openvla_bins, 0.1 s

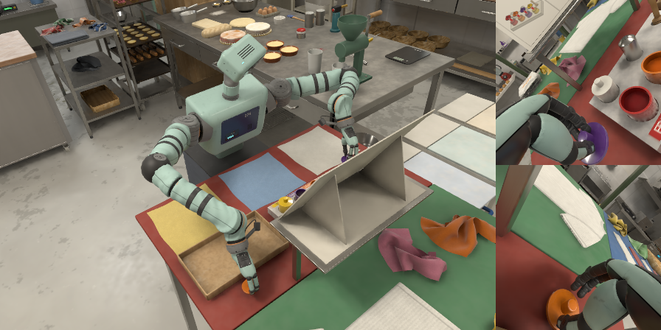R 8 351 1099, 7 78 62, 31 57 -76, 34, tips 13 16 104, 20 63 105, 5 63 105. L 385 -33 1414, 7 78 62, -41 -54 73, 9, tips 13 -27 104, 21 -48 106, 5 -49 105. Base. Camera 1828, -7 -78 -62

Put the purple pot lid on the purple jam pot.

128 128 128 128 128 128 111 128 128 128 128 128 128 128 128 128 114 134 121 129 131 129 0 128 128 128 128 128 128 128 128 128 128 128 128
